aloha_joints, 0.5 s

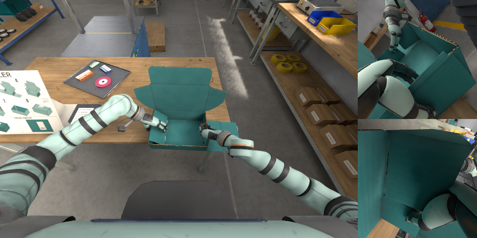R joints 9 44 -41 120 15 -29 -35, 427 -126 860, 88 -1 -47, 1 100 0, 0, tips 13 31 104, 18 40 105, 5 41 105. L joints 36 43 -42 100 104 -77 -29, 406 109 849, 0 -6 -100, 4 100 -6, 56, tips 13 -10 105, 18 -78 105, 3 -79 105. Torso joints 287. Base. Head 0 52. Camera 106 0 1403, 55 0 -84, 0 -100 0
[0.621, 0.748, -0.731, 1.747, 1.821, -1.350, -0.508, 0.69, 0.013, -0.010, 0.105, 0.018, -0.078, 0.105, 0.003, -0.079, 0.105, 0.165, 0.776, -0.722, 2.086, 0.267, -0.507, -0.614, 0.00, 0.013, 0.031, 0.104, 0.018, 0.040, 0.105, 0.005, 0.041, 0.105, 0.287, 0.000, 0.000, 0.000, 0.000, 0.908]

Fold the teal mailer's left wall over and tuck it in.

[0.635, 0.743, -0.761, 1.733, 1.784, -1.365, -0.481, 0.47, 0.013, -0.015, 0.105, 0.018, -0.071, 0.106, 0.003, -0.075, 0.105, 0.162, 0.770, -0.720, 2.080, 0.254, -0.497, -0.620, 0.00, 0.022, 0.066, 0.083, 0.014, 0.014, 0.088, 0.004, 0.034, 0.101, 0.287, 0.000, 0.000, 0.000, -0.002, 0.905]
